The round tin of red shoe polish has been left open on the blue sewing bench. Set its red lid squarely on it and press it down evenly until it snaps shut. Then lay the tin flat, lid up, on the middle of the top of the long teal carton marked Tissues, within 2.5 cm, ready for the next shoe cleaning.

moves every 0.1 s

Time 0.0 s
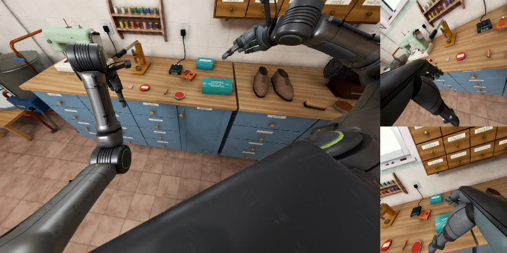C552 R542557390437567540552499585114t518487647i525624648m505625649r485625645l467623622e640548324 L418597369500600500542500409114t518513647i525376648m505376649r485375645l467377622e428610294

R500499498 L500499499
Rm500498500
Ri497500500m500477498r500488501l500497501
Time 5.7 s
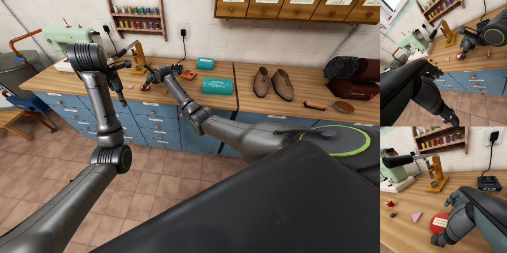C552 R426627435431572507509499600059t518503648i518607649m507552588r488548578l475546571e513611338 L419597368500600500542500409114t518513647i525376648m505376649r485375645l467377622e430610293

R494516498500500500500t500501500i500501500m500499500r500500501l501500500
R495512498i500504500m500500501r500500501l500500501
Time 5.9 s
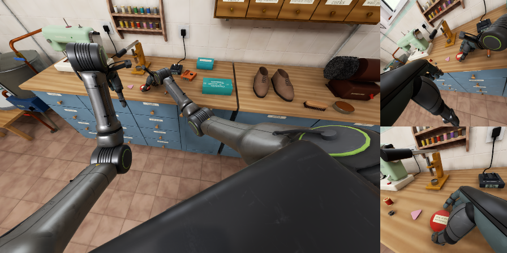C552 R425631435430572507509499600049t518509648i518600649m507552587r488548577l475547570e512612338 L419597368500600500542500409114t518513647i525376648m505376649r485375645l467377622e430610293

R497506499m500500502r500500501l500500501
hold
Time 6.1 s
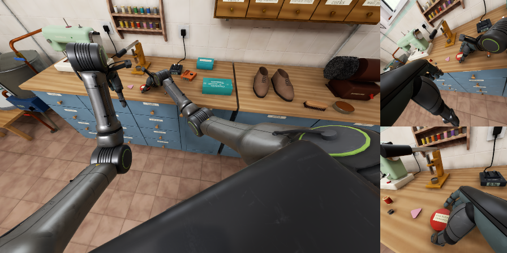C552 R425632435430572506509499600056t519505648i518607649m507552589r488548579l475547571e512611338 L419597368500600500542500409114t518513647i525376648m505376649r485375645l467377622e430610293

hold
Rt498499499
Rt497499499
hold
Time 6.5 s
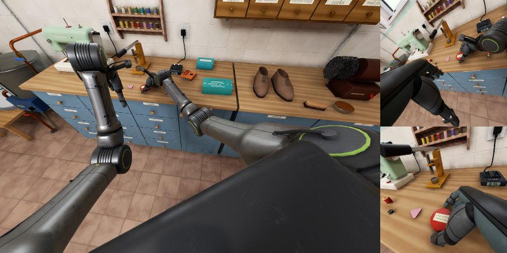C552 R424632435430572506509500600057t519504648i518607649m507552589r488548579l474547571e512611338 L419597369500600500542500409114t518513647i525376648m505376649r485375645l467377622e430610293

R500501499
R500502499t497500500
Rt496500500
hold
Ri499500500
Rt495500500
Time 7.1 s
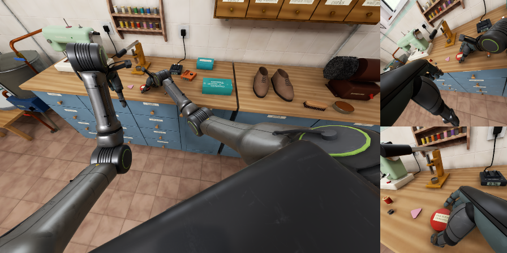C552 R424632435430571506509500600058t519504648i518607649m507552589r488548579l474547571e512611338 L419597369500600500542500409114t518513647i525376648m505376649r485375645l467377622e430610294

hold
Rt497503500i500498500
R501501498t498507500i500495500
Rt499510500i500491500
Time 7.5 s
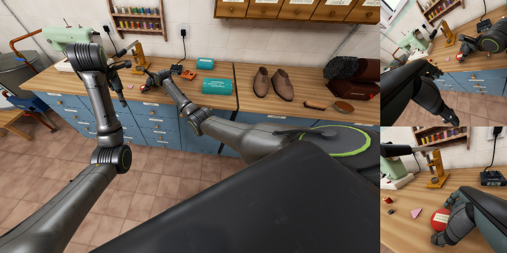C552 R424632435430571506509500600056t519504648i518606649m507552589r488548579l474547571e512611338 L419597369500600500542500409114t518513647i525376648m505376649r485375645l467377622e430610294

R501500499t499513500i500489500
R500500499t499512500i500488500
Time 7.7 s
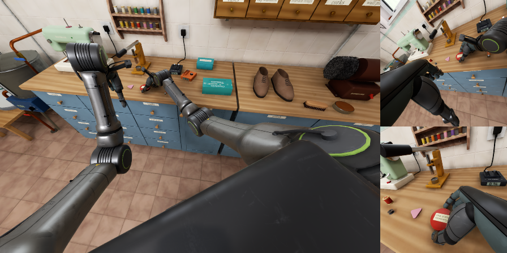C552 R424632435430571506509500600047t520511648i518600649m507552589r488548579l474547571e512611338 L419597369500600500542500409114t518513647i525376648m505376649r485375645l467377622e430610294

Rt498511500i499488500
Rt498500500i500499500
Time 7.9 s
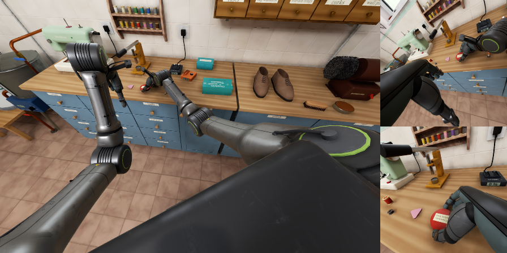C552 R424632435430571507509499600042t520514648i518597649m507552589r488548579l474547571e512611338 L419597369500600500542500409114t518513647i525376648m505376649r485375645l467377622e430610294

Rt498505500i500495500m500500497r500500498l501500498
Rt499506500m500500496r500500496l501500497
Rt499507499i501493499
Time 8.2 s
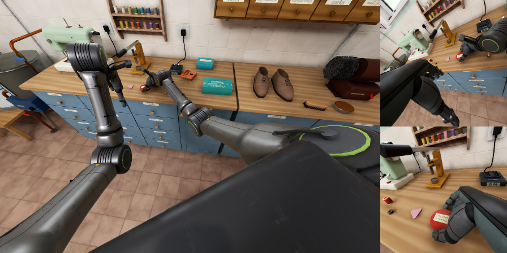C552 R424632435430571507509499600043t519514648i518597649m507552586r488548577l475547569e512611338 L419597369500600500542500409114t518513647i525376648m505376649r485375645l467377622e430610294

Rm500500496r500500496l501500497
Rt499507499m500500496r500500497l501500497
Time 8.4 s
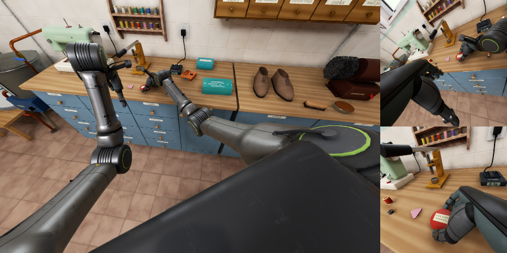C552 R424632435430572507509499600042t520514648i518597649m507552584r488548575l475547568e512611338 L419597369500600500542500409114t518513647i525376648m505376649r485375645l467377622e430610294

hold
R500499499m500500496r500501497l500500497
